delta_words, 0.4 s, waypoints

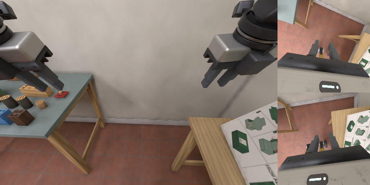R 203 154 239, 5 94 33, 100 -7 4, 34. L -226 153 220, 5 94 33, 100 -7 4, 34. Base. Camera 523, 0 62 78, 100 0 0

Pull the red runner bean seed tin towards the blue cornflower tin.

R right 0 L right 0 B530499456
